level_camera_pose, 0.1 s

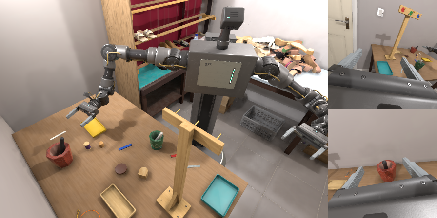R -482 707 700, -52 11 -85, -85 0 52, 110. L 568 606 458, -85 7 -53, -53 -2 85, 110. Base. Camera 912, 1 66 75, 100 -1 0
R380677425448511415415500552110 L642652364415507447447498585110 B500500500

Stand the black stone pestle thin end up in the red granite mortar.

R380676425448511416415500553110
